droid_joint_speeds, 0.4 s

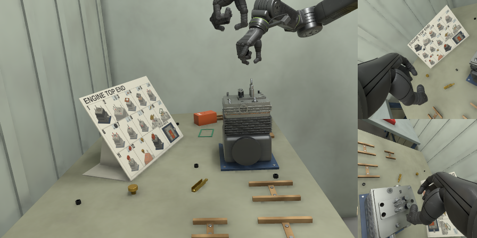R joints 60 31 -68 112 61 -68 12, 461 14 1054, 0 1 -100, 47 88 1, 15, tips 14 20 91, 14 59 91, 5 37 62, -8 34 55, -18 33 50. L joints 88 77 -76 132 67 -77 57, 453 271 1168, 0 -1 -100, -100 0 0, 14, tips 14 -21 91, 14 -58 91, 5 -37 63, -8 -33 56, -18 -33 50. Torso joints 835. Base. Camera 226 1039 1184, 43 -86 -27, -90 -42 -8

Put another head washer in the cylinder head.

[-0.12, 0.51, 0.19, -0.15, 0.32, 0.19, -0.44, 0.81, 0.000, 0.000, 0.000, 0.000, 0.000, 0.000, 0.000, 0.000, 0.000, 0.000, 0.000, 0.000, 0.000, 0.000, 0.000, 0.00, 0.00, 0.00, 0.00, 0.00, 0.01, -0.01, 0.82, 0.000, 0.000, 0.000, 0.000, 0.000, 0.000, 0.000, 0.000, 0.000, 0.000, 0.000, 0.000, 0.000, 0.000, 0.000, 0.000, 0.000, 0.000, 0.000]
